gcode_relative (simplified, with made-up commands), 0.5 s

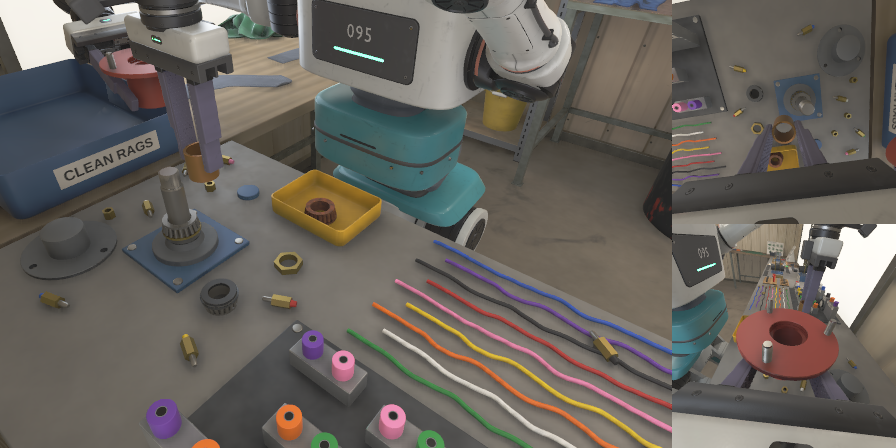R 373 -248 1031, 7 89 -46, 100 -8 -1, 71. L 447 -32 1029, -1 1 -100, 0 -100 -1, 40. Base. Camera 740 432 1326, -62 -49 -62, -63 77 2

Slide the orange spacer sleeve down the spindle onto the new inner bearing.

T1 G91 G1 X0.0 Y0.0 Z0.0 A0.0 B0.0 C0.0 S61.1
T2 G91 G1 X19.0 Y-45.4 Z6.4 A0.0 B-0.2 C0.1 S30.3
